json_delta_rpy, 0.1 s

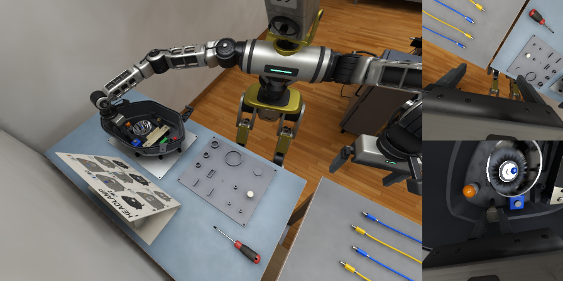R 368 -659 100, 0 0 -100, 21 98 0, 24. L 459 240 366, 0 0 -100, 0 -100 0, 110. Base. Camera 763 -15 836, -52 -23 -82, -32 94 -7

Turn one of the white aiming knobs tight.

{"right": {"rotation": {"roll": 0.0, "pitch": -0.1, "yaw": -0.2}, "grip": 0.35}}
